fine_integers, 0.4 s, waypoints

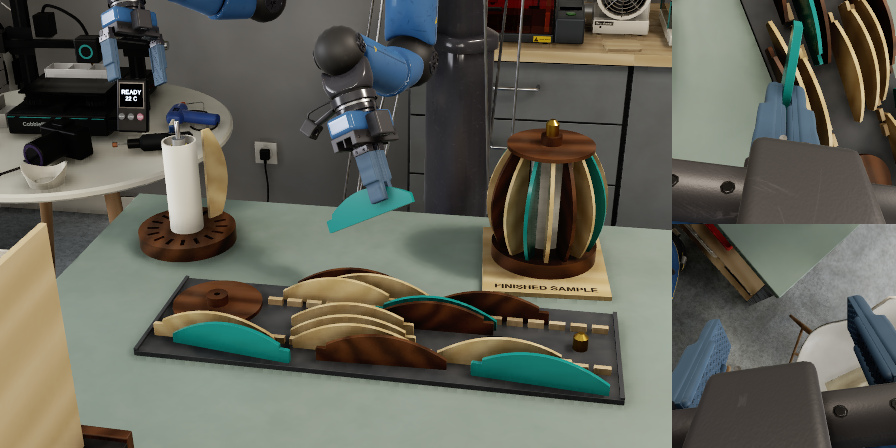R 549 23 1072, 3 53 -85, 85 43 31, 94. L 281 572 1016, -8 56 -82, 87 44 22, 5. Base. Camera 755 1780 1593, -28 -85 -43, -94 33 -2
54906,2305,107160,-13722,-24478,-7309,9400,28130,57242,101563,-13338,-23457,-6636,486,0,0,0

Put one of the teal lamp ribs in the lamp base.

54876,2314,107177,-13720,-24477,-7316,9400,35572,45050,103711,-15281,-19115,-10042,0,-12,-1,0
